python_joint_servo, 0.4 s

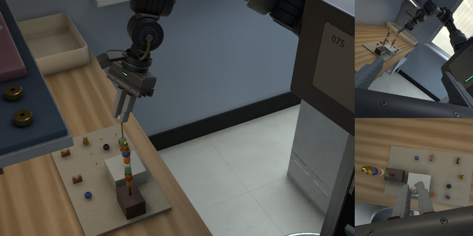R joints 124 49 -121 121 -63 -5 -33, 537 -314 229, 40 7 -91, 22 -97 2, 15. L joints 11 53 26 136 -63 40 -79, 352 246 335, 12 -99 -12, -93 -15 34, 110. Torso joints 738. Camera 915 523 972, -41 -65 -64, -84 54 0
right.servo_j([2.164, 0.853, -2.111, 2.116, -1.095, -0.082, -0.583])
right.gripper.move(0.015)
left.servo_j([0.187, 0.922, 0.457, 2.378, -1.092, 0.707, -1.382])
left.gripper.move(0.110)
torso.move(0.738)

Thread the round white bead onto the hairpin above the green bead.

right.servo_j([2.145, 0.854, -2.114, 2.118, -1.086, -0.102, -0.585])
right.gripper.move(0.012)
